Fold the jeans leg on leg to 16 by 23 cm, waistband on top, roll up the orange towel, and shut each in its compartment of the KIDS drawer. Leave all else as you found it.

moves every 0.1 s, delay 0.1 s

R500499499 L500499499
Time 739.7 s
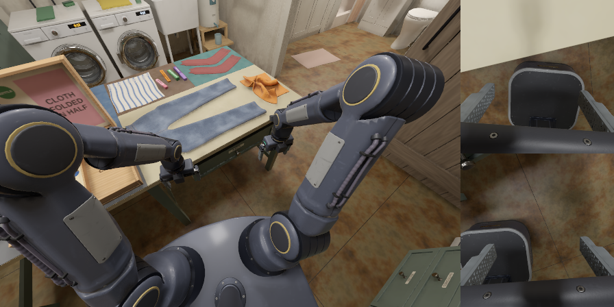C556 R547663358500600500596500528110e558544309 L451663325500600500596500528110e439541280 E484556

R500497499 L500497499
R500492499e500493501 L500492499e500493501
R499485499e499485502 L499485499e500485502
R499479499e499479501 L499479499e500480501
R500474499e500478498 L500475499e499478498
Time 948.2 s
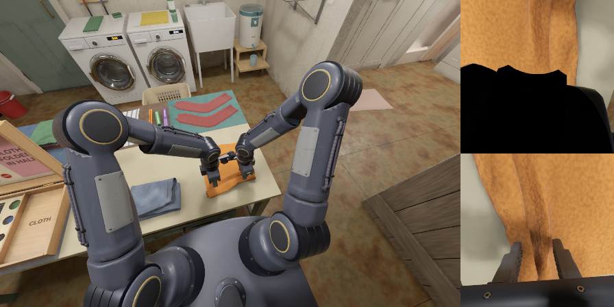C556 R514683345500600501472499596040e550557329 L480677334500600500528500404056e436560305 E484556

R502499490 L506500485
R502499490 L506500485
R502500491 L505500487
R502500493 L504500491
L502501495
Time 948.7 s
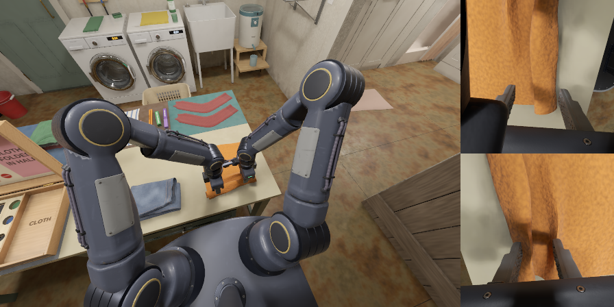C556 R515683341500600501472499596040e549555328 L484677327500600500528500404056e439558303 E484556

R500499498 L500500497
hold
hold
R499496499500500500511 L500500499500500500494
R499492499 L500500498
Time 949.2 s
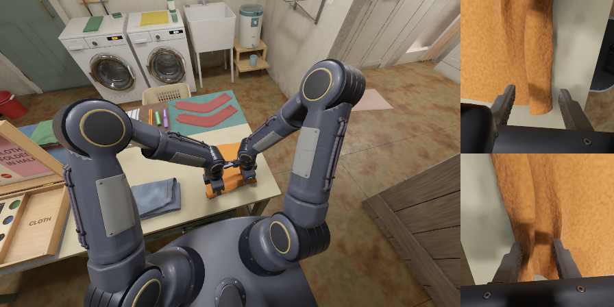C556 R515683340500600501472500596040e549555328 L484677326500600500528500404056e440558303 E484556

R500490499499500500500 L500501498
R501491498 L500502497
R504494494 L501503498
R507496490 L501503498
R507498490 L500504498
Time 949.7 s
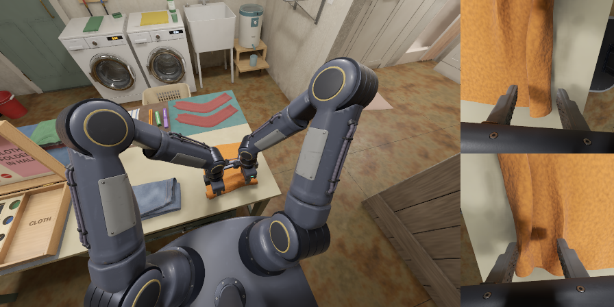C556 R516679339500600500472500596051e553553325 L484678325500600500528500404050e441558303 E484556

R505500493 L499505498
R502504497 L499507499
R500508498 L500509499
R500512499 L500512499
R500514499 L500513499
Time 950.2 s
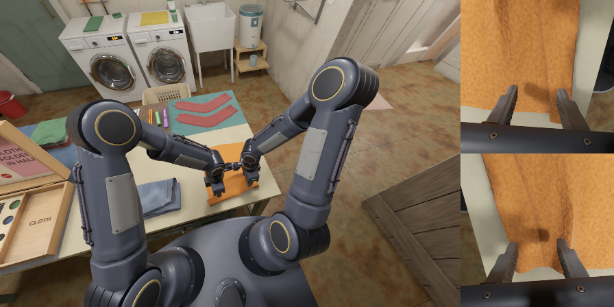C556 R518681336500600500472500596051e552553325 L484682325500600500528500404050e442560305 E484556

R500513499 L500511499
R500510499 L500508499
R500505499500500501497 L499504499
R500501499500500501509
hold
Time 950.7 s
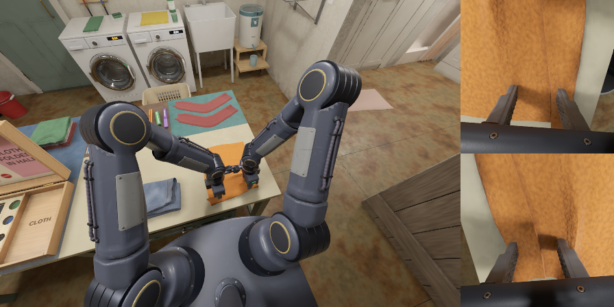C556 R518687336500600499472501596051e549556329 L484687325500600500528500404050e445562307 E484556

hold
hold
hold
R499500499
hold
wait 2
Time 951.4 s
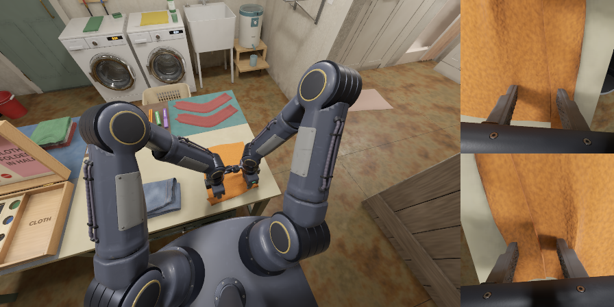C556 R518687336500600499472501596050e549556329 L484687325500600500528500404050e445563307 E484556

R500500499501500500497 L500501499500500500497
R500500498501500500496 L500501498500500500496
R500500498500500500508
R500500497 L500500498
L500500498501500500497
R500500498501500500497
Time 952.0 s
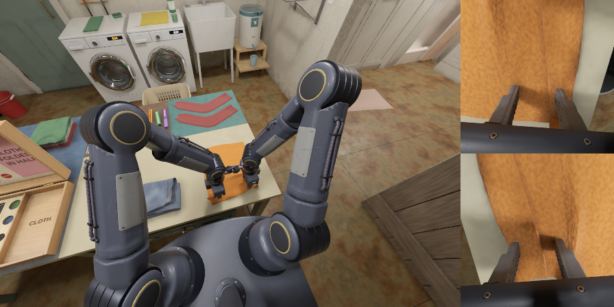C556 R518687336500600499472501596047e549556329 L485687325500600499528499404046e445563307 E484556

R501500497 L500500498500500500497
hold
R500500497500500500508 L500500498500500500497
R500500498500500500497 L500500497
R500500498 L500500497501500500497
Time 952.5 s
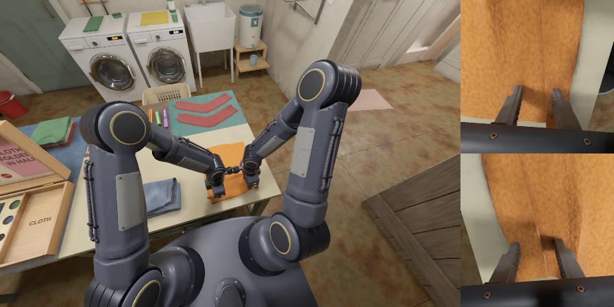C556 R519687335500600500472500596044e548556328 L485687324500600499528499404037e445562307 E484556

R500500498
R500500497 L500500498500500501497
R500500498500500500497
R500500498 L500500498500500500497
R500500498500500500497
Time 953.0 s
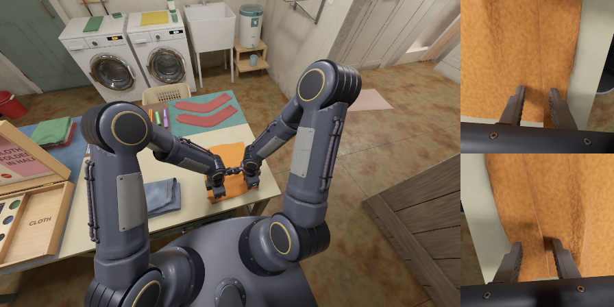C556 R519687334500600499472500596039e548555328 L485687323499600500528500404031e446562307 E484556

R500500497 L500500498501500500497
R500500498501500500497
R500500498 L500500498500500500497
R500500498500500500497
R500500498
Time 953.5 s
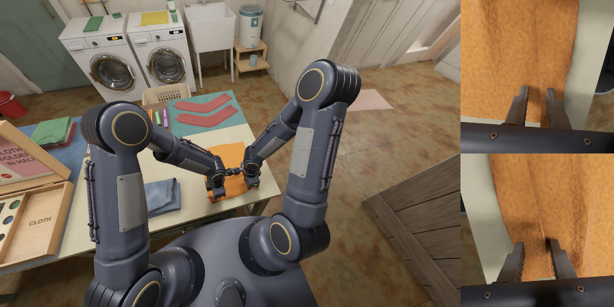C556 R519687334500600500472500596033e547555328 L485687323500600500528500404022e446562307 E484556

R500500499500500500497
hold
R500500499500500500497
L500500499500500500497
R500500499501500500497
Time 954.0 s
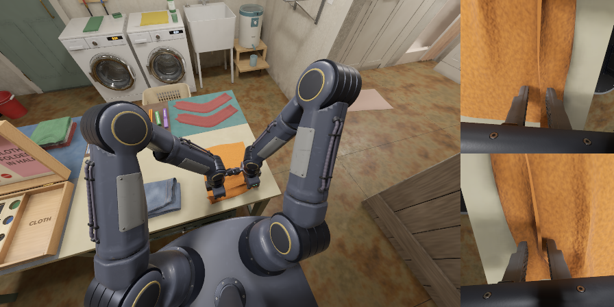C556 R519687333500600499472501596024e548555328 L485687323500600500528500404022e446562307 E484556

hold
R499500499500500500497
hold
hold
hold
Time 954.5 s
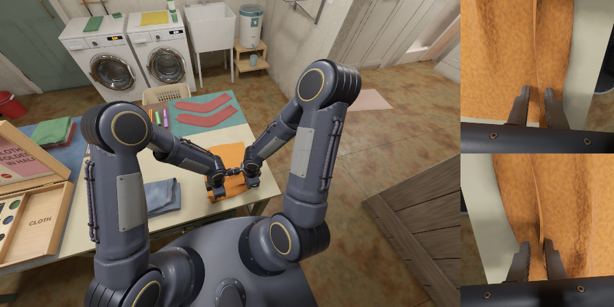C556 R519687333500600500472500596018e547555328 L485687323500600499528499404019e446562307 E484556

R500500499500500500532 L500500500501500500531
hold
hold
hold
hold
hold
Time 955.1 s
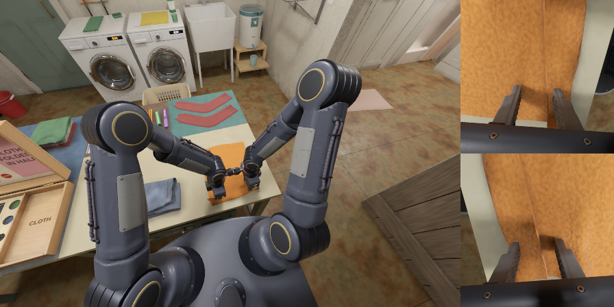C556 R519687333500600499472501596050e548555328 L485687323500600500528500404048e446562307 E484556

R500498499 L499499498
R500491500 L499492499
R499483503501500499500 L499484502
R497473509 L498474508
R495468516 L495468515
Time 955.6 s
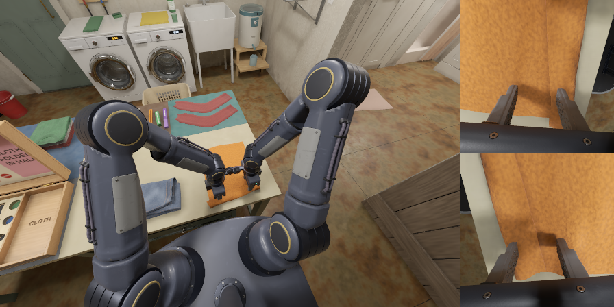C556 R519683334500600500472500596050e550553325 L485683323500600500528500404050e444560305 E484556

R494470523 L492470524
R493476528 L491476531
R492485531 L490486534
R491494531 L491494533
R492500531 L491499532
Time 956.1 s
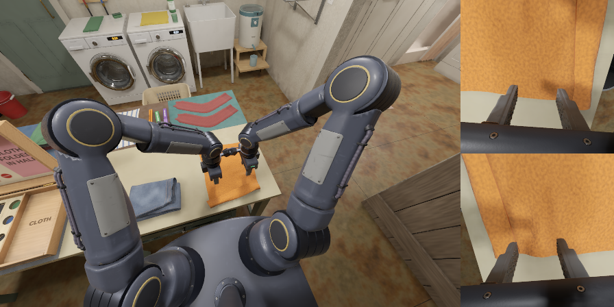C556 R516670347500600500472500596050e557550320 L481670337500600500528500404050e435558303 E484556

R491500532 L491500533501501500500
R490500534 L490501535e493517514
R490500536 L489501537
R490501537 L489501538
R490502538 L490501538
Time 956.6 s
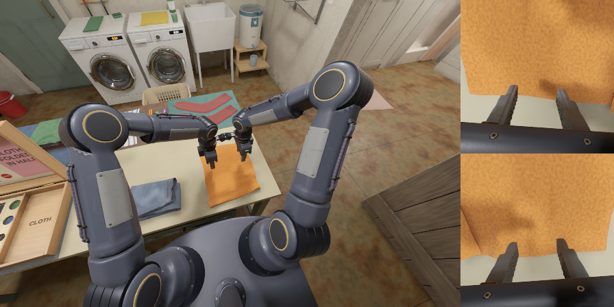C556 R511670365500600500472500596050e555558329 L476670356500600500527500404050e432566309 E484556

R490503540 L489502540
R490503541 L488503540
R491503533 L491503533
R492502524 L494502524
R496500512 L496501512
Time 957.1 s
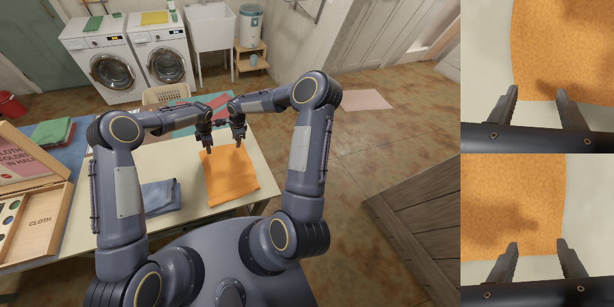C556 R506672386500600499472501596050e550568339 L471672377500600500527500404050e433578316 E484556

hold
R500499499
hold
R499500499 L500500499500499500500
R499504499 L500504499
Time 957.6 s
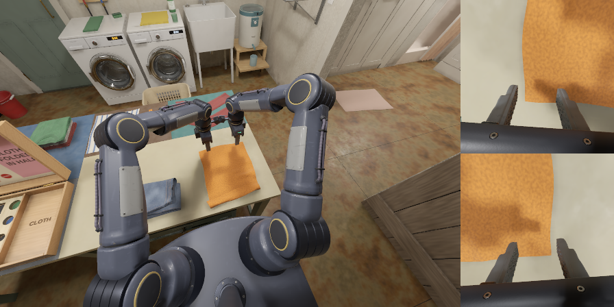C556 R505672389500600500472500596050e548570340 L470672380500600501527501404050e434580318 E484556

R499509499500501500500 L500509499499499499500
R499515499499503500500 L499515499498498499500
R499520499498503500500 L498520499498497499500
R499522499498503500500e497519511 L498522499498496500500
R499521499498503499500 L499521499498496500500
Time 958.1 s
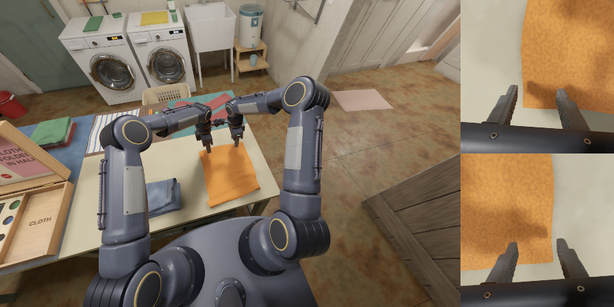C556 R505679389500600498475502597050e547574343 L470679380501600498530498405050e434585320 E484556

R499517499498503499500 L500517499499497499500
R498511499 L499512499
R499506498 L499506499500499500500
hold
hold
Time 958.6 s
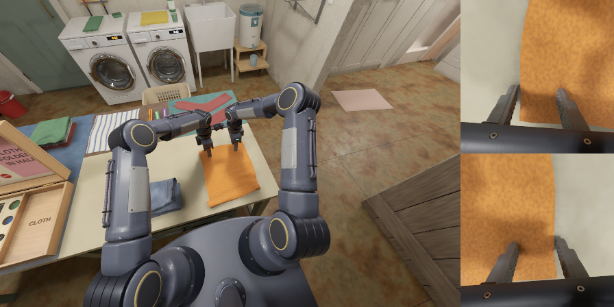C556 R504687389501600496478505598050e545579346 L469687380502600496535496406050e435590322 E484556

hold
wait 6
R500501499 L499501498
R500502499 L499502498
R500503499 L499503499
R499503499 L500503499
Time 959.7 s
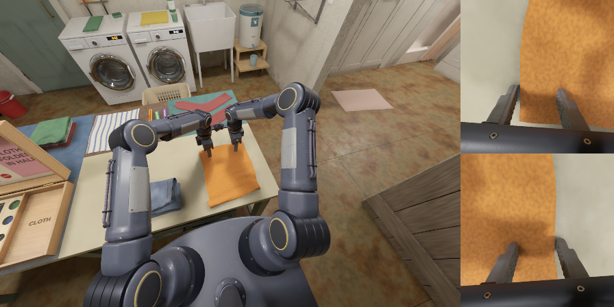C556 R504687389501600496478504598050e545580346 L469687380502600496535496406050e435590322 E484556

R499503499 L500502499
L500503499
hold
hold
hold
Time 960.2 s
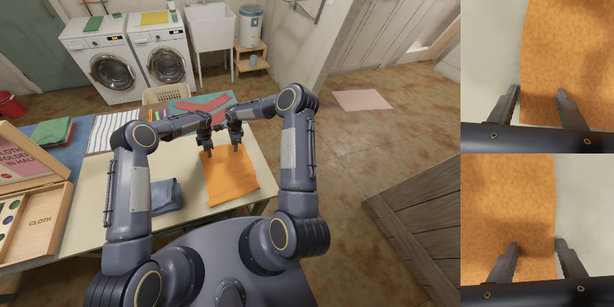C556 R504688390501600495478505598050e545581347 L469688380502600496535495406050e435591323 E484556

L500502499500500500500
hold
hold
R500502499501501501497 L500503499500500500497
R500501498501501501496 L500502498500500500496
R500501498500500500508 L500503498501500500508
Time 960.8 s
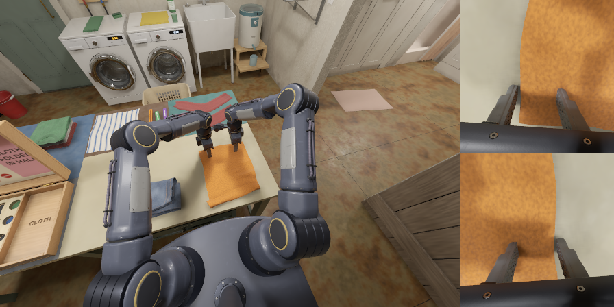C556 R504688390501600495479505598050e545581347 L469688380502600495535495406050e435591323 E484556

L500502498
R499502499501500500497
L500503499500500500497
hold
hold
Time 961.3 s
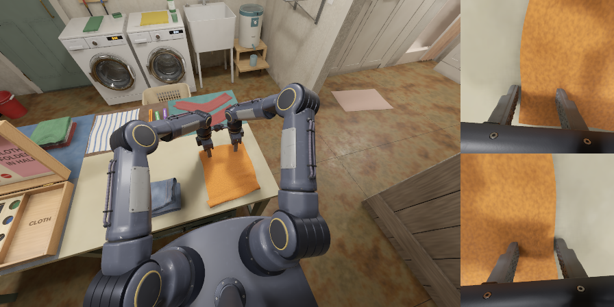C556 R504688389501600496479505598048e545580347 L469688380502600495535495406048e435591323 E484556

R500502499500500500497 L500502498
L499502499501500500497
R500501500501500500497 L500503499
L499503499500500500497
R500502500501500500497
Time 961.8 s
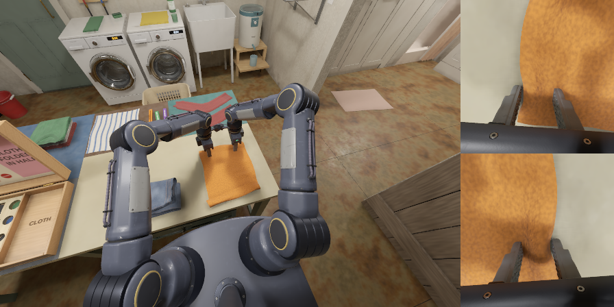C556 R504688389501600495479505598038e545580347 L469688380502600496535495406041e435591323 E484556

L499503499501500500497
R500502500501500500497
L499502499500500501497
R500502500500500500497
L499503499501500500497
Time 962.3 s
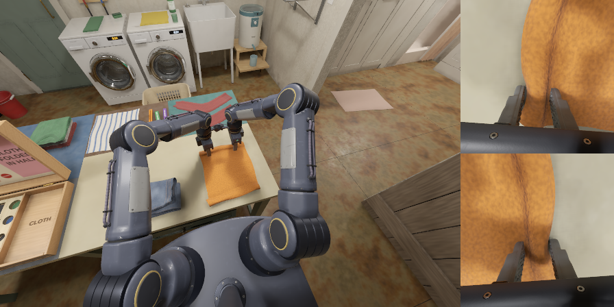C556 R504688389501600495479505598033e545580347 L469688380502600495535495406033e435591323 E484556

R500502499501500501497 L500503499501500500500
L499503499500500500497
R500502500501500500497
L499503499501500500497
R500502500501500500497
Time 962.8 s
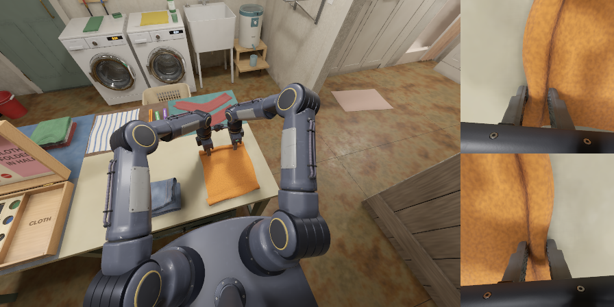C556 R504688389501600495479505598024e545580347 L469688380502600495535495406027e435591323 E484556

L499503499500500501497
R500501499500500500497
L499502499500500500497
R500502500501500500497
L499503499501500500497
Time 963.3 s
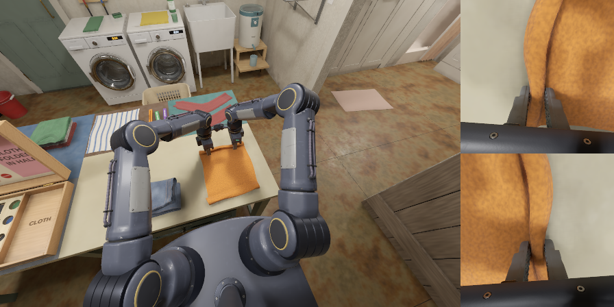C556 R504688389501600495479505598019e545580347 L469688380502600495535495406019e435591323 E484556

R500502499501500500497
L499503499500500501497
R500502499500500500497
L499503499500500500497
hold
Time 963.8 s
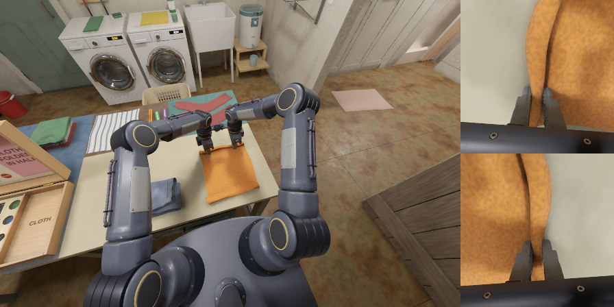C556 R504688389501600495479505598013e545580347 L469688380502600495535495406014e435591323 E484556

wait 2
L499502498
hold
R500502498 L500503497
hold
L500503497500500501497
R501502497
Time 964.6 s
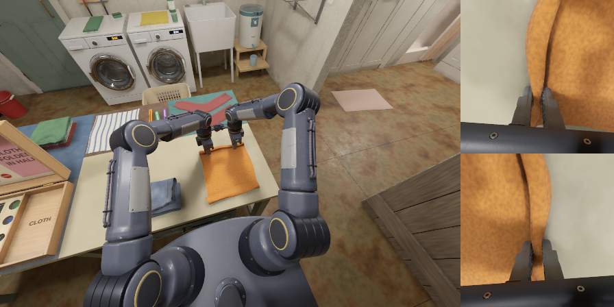C556 R504688389501600495479505598013e545580347 L469688380502600495535495406012e435591323 E484556

L500502496500500500500
R501502497
L500503497
R501502497 L500503497
hold
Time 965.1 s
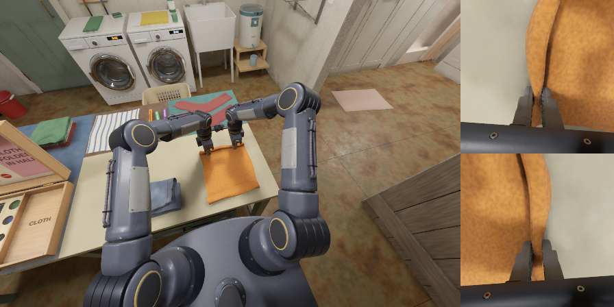C556 R504688389501600496479504598013e546580346 L470688379502600496535495406010e435590322 E484556

R501502497 L500502496
hold
R501502497 L500503496
hold
R501502497
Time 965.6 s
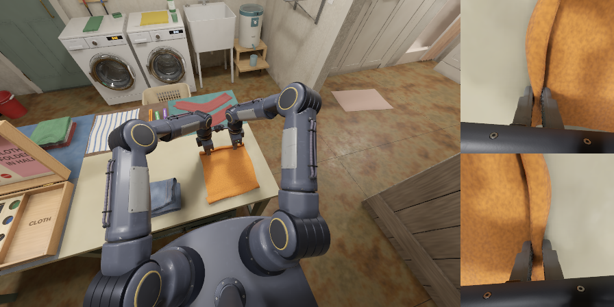C556 R505688388501600496479504598013e546579346 L470688379502600496535495406010e435590322 E484556

hold
R501503497 L500502496
hold
R501502496 L500503496
hold
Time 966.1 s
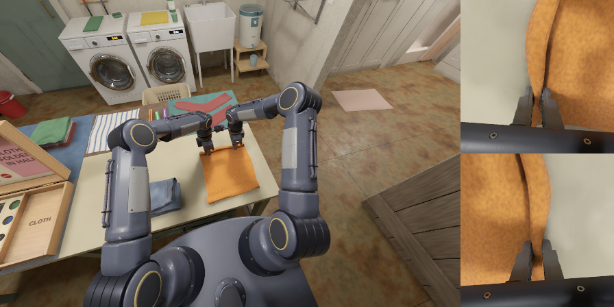C556 R505688388500600496479504598013e546579346 L470688378502600496535495406010e435589322 E484556

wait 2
R500502497500500500494 L500503497500500500495
R500502497500500500494 L500502497500500500495
R501502498500500499494 L500502497499500500495
hold
R500501499500500500495 L499503498
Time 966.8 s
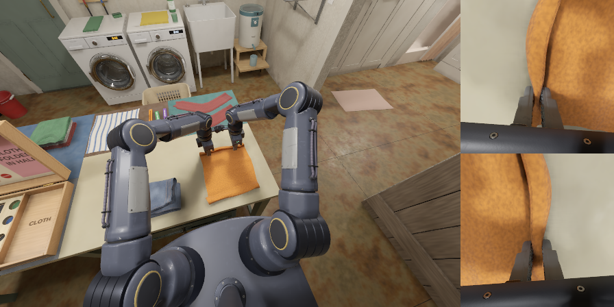C556 R505688387501600496479504598009e546579346 L470688378502600496535495406006e435589322 E484556

hold
R500502499
L499503498500500500490
hold
hold
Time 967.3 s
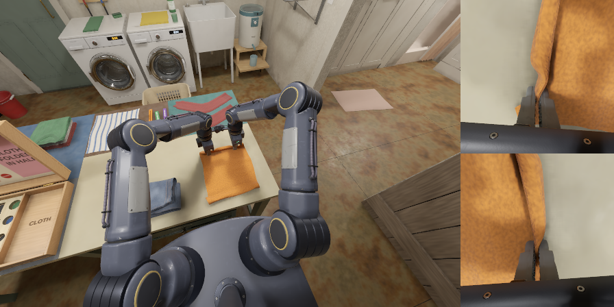C556 R505688387501600496479504598005e546579346 L470688378502600496535495406004e435589322 E484556

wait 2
R500495500501499500500 L499496499501501501500
R500487502502498500500 L498488500502503501500
R499477503503497500500 L498478501503505502500
R498470503503497500500 L498470502503506502500
R499467504504497501500 L497467503504505502500
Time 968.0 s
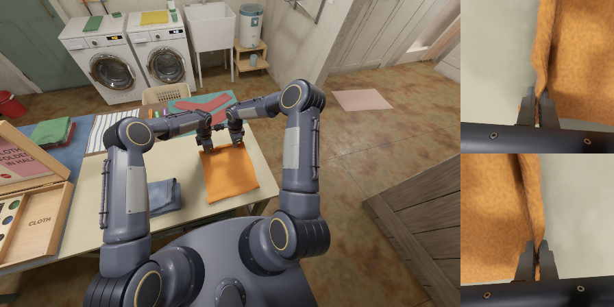C556 R504683388501600498476502597005e547575344 L470683378501600498531498405004e434585320 E484556

R499467505504498501500 L497467504504503501500
R498467506504499501500 L497467504504501501500
R497467506504499501500 L497467505504500502500
R497467505504499501500 L496467505504500502500
R497468505505500501500 L496468505504500501500
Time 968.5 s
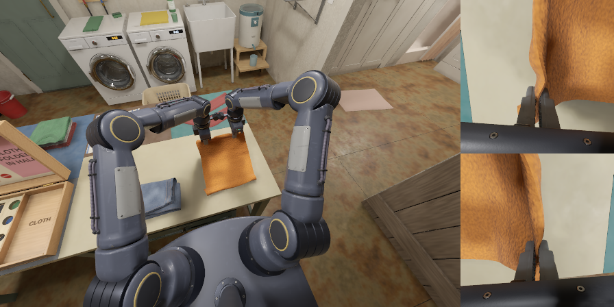C556 R503665391498600505473495596005e549566337 L469665381498600505527505404004e434575315 E484556

R496467506505500501500 L496468505505499501500
R496467506504500501500 L496467505505499502500
R496468506504499501500 L496468505504500502500
R496468506505499501500 L496468506504500501500
R496467506505500501500 L496467506505500501500
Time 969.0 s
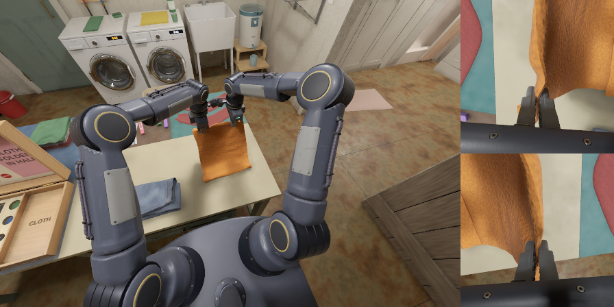C556 R501648395496599512473487595005e550559332 L467648384496599512527513405004e434568310 E484556

R497467506504500501500 L496467505505500501500
R496467507504500501500 L496467505504500502500
R496467507504500501500 L496467507504500502500
R497468506504500501500 L496468507504500501500
R496467507505500501500 L496467506504500501500
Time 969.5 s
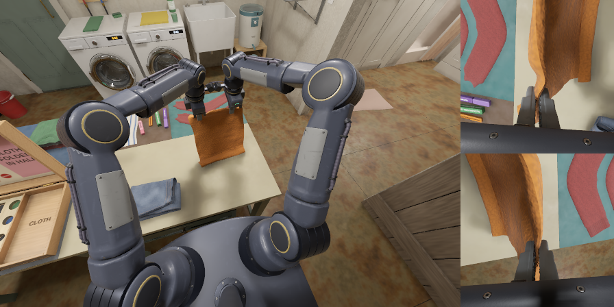C556 R499631399494598520473480594005e551555327 L465631388494598520527521406004e435562306 E484556

R496468507504500500500 L496468506504500501500
R496467507504500501500 L496467507505500502500
R496467507504500501500 L496467507505500502500
R497467507505500501500 L496468507504500501500
R496468507504500501500 L496468508504500501500
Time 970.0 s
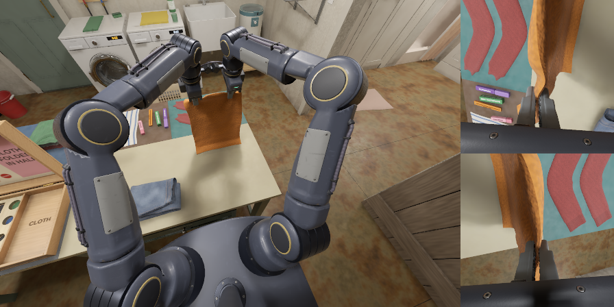C556 R498613403492596527473472592005e549552324 L463613392492596527526528408004e437560304 E484556

R496469507504500501500 L496469508504500501500
R497475506504500501500 L497474506504500501500
R498480504 L497481504503500501500
R498489502 L498490501
hold
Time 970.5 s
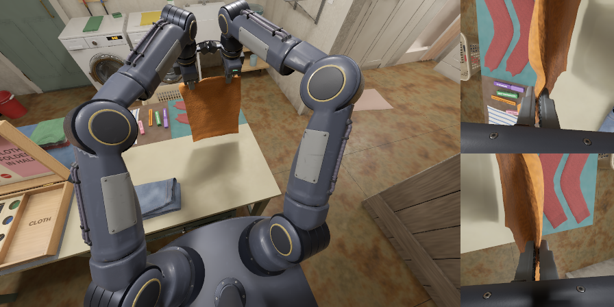C556 R496599407491594532474466590005e547552324 L461599397491594532526534410004e441560305 E484556

hold
R500499498501500500500
hold
hold
hold
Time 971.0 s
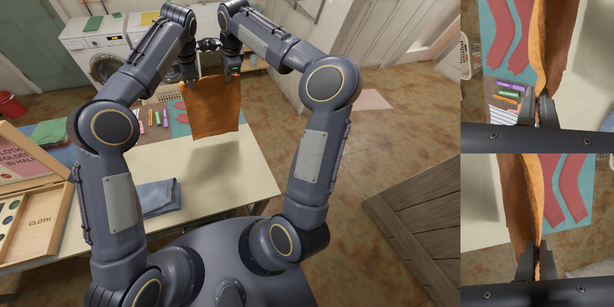C556 R496598407491594533474466590005e546552324 L461599397490594533526534410004e441560305 E484556

hold
hold
hold
hold
hold
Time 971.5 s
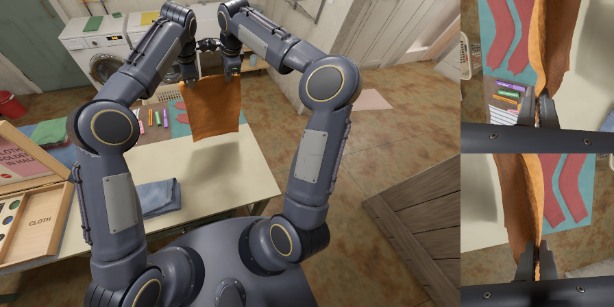C556 R496598407491594533474466590005e546552324 L461599397490594533526534410004e441560305 E484556

hold
hold
hold
hold
hold
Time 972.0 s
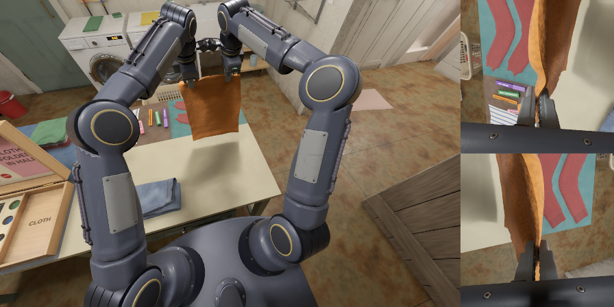C556 R496598407491594533474466590005e546552324 L461599397490594533526534410004e441560305 E484556

hold
hold
hold
hold
hold
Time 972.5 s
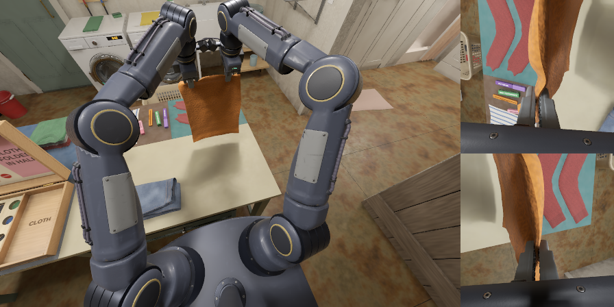C556 R496598407491594533474466590005e546552324 L461599397490594533526534410004e441560305 E484556

hold
hold
hold
hold
hold
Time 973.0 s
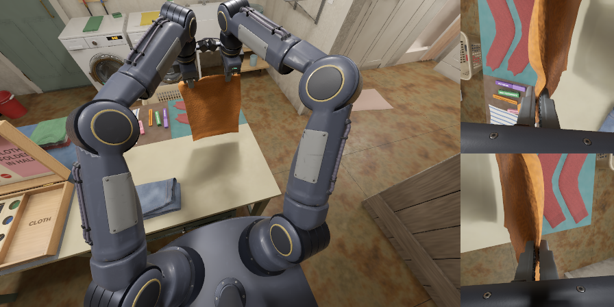C556 R496598407491594533474466590005e546552324 L461599397490594533526534410004e441560305 E484556

hold
hold
hold
hold
R499505503 L498505503
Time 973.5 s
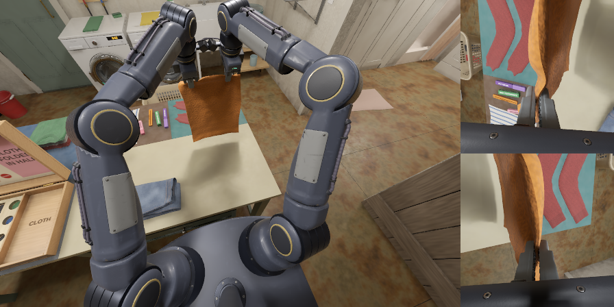C556 R496598407491594533474466590005e546552324 L461599397490594533526534410004e441560305 E484556

R498512507 L497511507501499500500
R498519508 L496518508
R499522505 L497521505
R501522495 L500522495
R504520485 L503520485e485492492
